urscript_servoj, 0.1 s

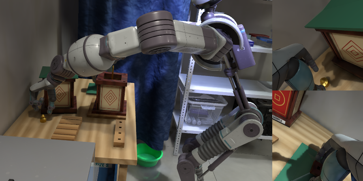R joints 116 33 -103 113 46 -63 73, 694 40 856, -1 0 -100, 93 36 -1, 52, tips 21 21 153, 30 94 155, 6 94 154. L joints -28 112 32 95 73 -30 42, 761 542 864, -1 0 -100, -100 -7 1, 26, tips 22 -26 153, 22 -91 154, 8 -54 93. Torso joints 408. Base. Camera 80 1474 1410, 25 -90 -35, -95 -30 10
servoj([2.0306, 0.5753, -1.7938, 1.9807, 0.8026, -1.0974, 1.2759]) # right
rq_move(144) # right
set_thumb([0.021, 0.021, 0.153]) # right
set_index([0.030, 0.094, 0.155]) # right
set_middle([0.006, 0.094, 0.154]) # right
servoj([-0.4942, 1.9537, 0.5637, 1.6615, 1.2794, -0.5295, 0.7343]) # left
rq_move(199) # left
set_thumb([0.022, -0.026, 0.153]) # left
set_index([0.022, -0.091, 0.154]) # left
set_middle([0.008, -0.054, 0.093]) # left
set_torso([0.408])
set_base([0.000, 0.000, 0.0000])

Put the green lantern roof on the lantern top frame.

servoj([2.0303, 0.5758, -1.7933, 1.9819, 0.7998, -1.0975, 1.2776]) # right
set_index([0.030, 0.094, 0.154]) # right
rq_move(200) # left
set_thumb([0.021, -0.026, 0.153]) # left
set_base([0.000, 0.000, -0.0001])
